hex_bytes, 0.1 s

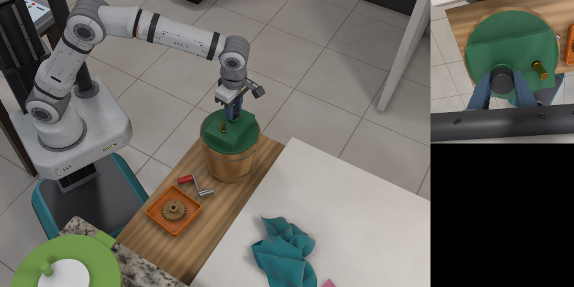R 31 1062 915, 0 100 0, -63 0 -77, 31. Camera 1306, -2 80 60, 100 2 0

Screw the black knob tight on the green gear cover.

7F97FF8028058008FFFEE
